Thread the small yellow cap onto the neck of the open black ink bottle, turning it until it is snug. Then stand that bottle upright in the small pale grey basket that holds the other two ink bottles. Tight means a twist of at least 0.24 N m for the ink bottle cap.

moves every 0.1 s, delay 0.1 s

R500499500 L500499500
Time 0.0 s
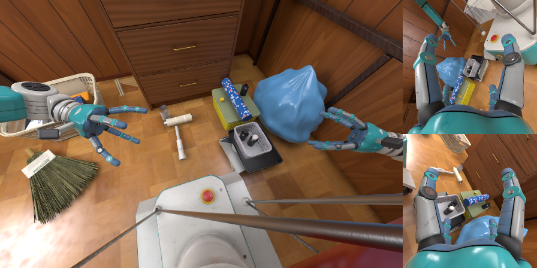C560 R590591304417527549553507585126t500427623i572500623m500572623r428500623e633507256 L454577291592530475470514406126t500573623i573500623m500427623r427500623e385513254

R500501499 L500501499
R501507498e500507501 L501507499e499507501
R501514498e500514502 L501514498e496515503
R500520499499500500500e499520502 L500521499499500500500e495520504
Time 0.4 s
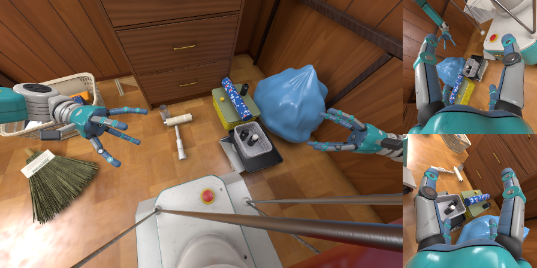C560 R591591304418527550553507584126t500427623i572500623m500572623r428500623e633506257 L454577292592530475470514406126t500573623i573500623m500427623r427500623e384513256

R500524500e497524503 L500525499e498523504
R500525499e496525504 L500525499e499524504
R500522499e497522504 L500522499e497522503
R500518499e500518502 L500518500e495519503
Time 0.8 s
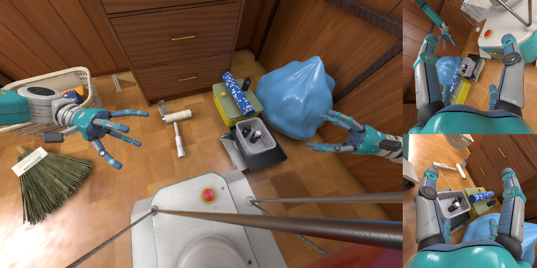C560 R591589303417528549552508585126t500427623i572500623m500572623r428500623e632504258 L454576290592530475470513405126t500573623i573500623m500427623r427500623e384510255

R500517500e500518502 L500517500e494519503
R500518500e500519503 L500518500e494520503
R500520500e499520504 L500520500e495521503
R500519500e499520503 L500519500e495520504
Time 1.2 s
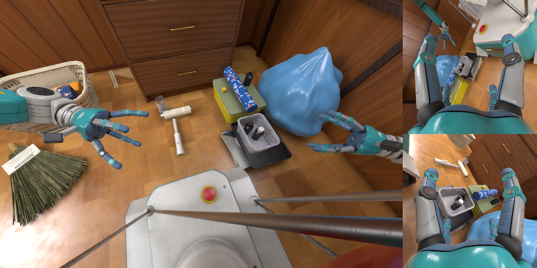C560 R591592304417528549553508584126t500427623i572500623m500572623r428500623e631507260 L454580292592530475470513406126t500573623i573500623m500427623r427500623e380514259

R500518500e499519503 L500517500e494519504
R500518500e499519503 L500517500e494519504
R500518501e499519504 L500517500e494519504
R499515502501500500500e501516503 L500514501e492517504
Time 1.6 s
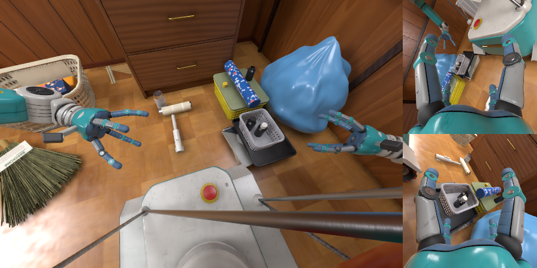C561 R588593304417528549553508584126t500427623i572500623m500572623r428500623e628508262 L451580292592530475470513406126t500573623i573500623m500427623r427500623e375514261

R499508503e503510503 L499507502501500500500e491511504
Le494504503
hold
L500499500
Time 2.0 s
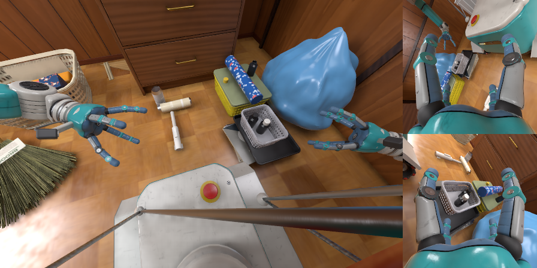C560 R587589303418527551554507584126t500427623i572500623m500572623r428500623e628503260 L450575292592530474468514406126t500573623i573500623m500427623r427500623e371510263

R500499500
R500499500
R498497502502500499500t500506500i494500500m500494500r506500500
R492492507505499495500t500512500i488500500m500488500r512500500
